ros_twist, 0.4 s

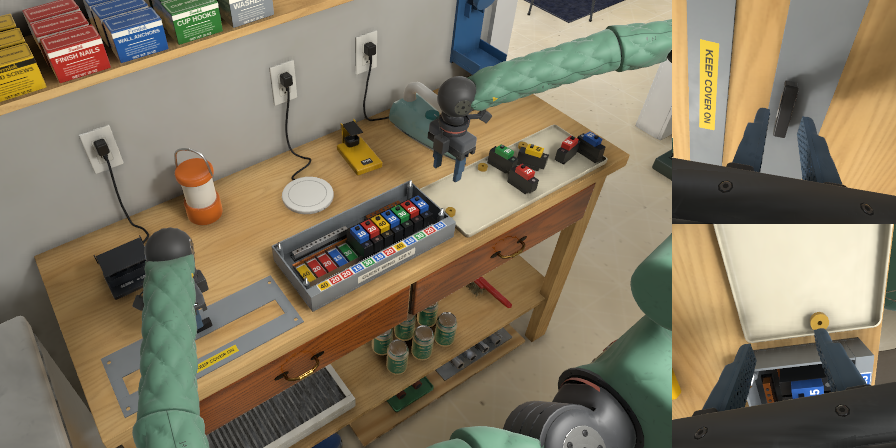R 707 -99 112, 0 1 -100, -100 -5 0, 56. L 713 587 54, 0 0 -100, 100 -4 0, 28. Base. Camera -66 719 1066, 59 -37 -72, -56 -83 -3

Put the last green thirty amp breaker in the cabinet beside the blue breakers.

right_twist: {linear: {x: 0.012, y: -0.298, z: -0.017}, angular: {x: 0.01, y: 0.01, z: 0.10}}
right_gripper: {position: 0.056}
left_twist: {linear: {x: 0.000, y: 0.000, z: 0.000}, angular: {x: 0.00, y: 0.00, z: 0.00}}
left_gripper: {position: 0.028}
cmd_vel: {linear: {x: 0.000, y: 0.000}, angular: {z: 0.000}}
